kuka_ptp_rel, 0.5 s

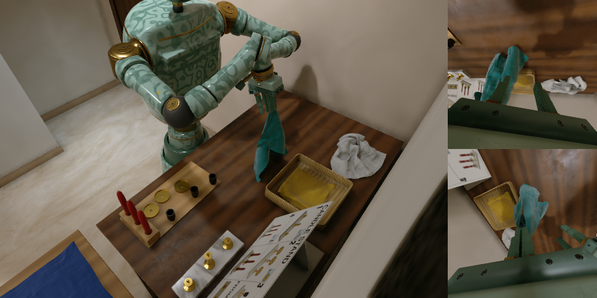R joints 91 13 -66 97 120 -131 43, 497 -3 316, 24 11 -97, -97 14 -22, 2. L joints 69 44 -73 139 82 -112 103, 413 118 201, 48 -18 -86, 35 94 0, 49. Torso joints 314. Base. Camera 897 -651 897, -48 50 -72, 74 67 -2

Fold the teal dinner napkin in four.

R: GRIP(3.2)
L: PTP_REL {A1 -0.12, A2 0.14, A3 0.05, A4 0.23, A5 -0.38, A6 0.17, A7 -0.10}
L: GRIP(51.8)
